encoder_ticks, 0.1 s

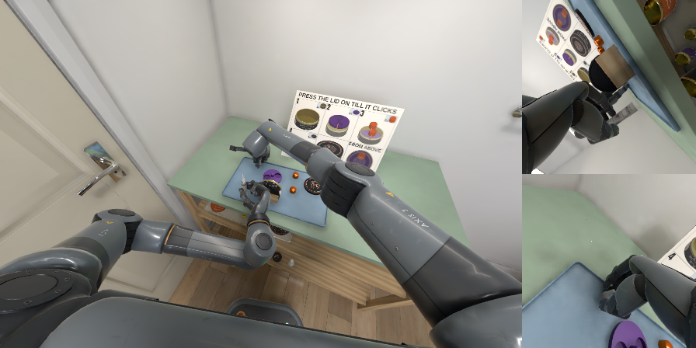R joints 75 1 -65 29 -141 58 -119, 694 97 824, 0 0 -100, 99 -15 0, 20, tips 17 28 123, 25 65 125, 6 64 124, -13 40 67. L joints 36 40 -89 112 -45 -99 18, 481 111 903, 66 75 -6, -75 66 7, 15, tips 17 -29 124, 25 -61 125, 6 -59 124, -13 -42 58. Torso joints 649. Base. Camera 127 11 1401, 65 9 -75, 14 -99 0
2905,2062,1307,2378,439,2705,697,20,17,28,123,25,65,125,6,64,124,-13,40,67,2455,2506,1033,3325,1532,926,2248,15,17,-29,124,25,-61,125,6,-59,124,-13,-42,58,649,0,0,2048

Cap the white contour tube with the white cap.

2905,2059,1308,2372,439,2703,695,20,17,30,123,25,63,124,6,64,124,-13,40,66,2455,2506,1033,3325,1532,927,2248,0,18,-37,122,25,-55,124,6,-56,123,-14,-42,58,649,0,0,2048
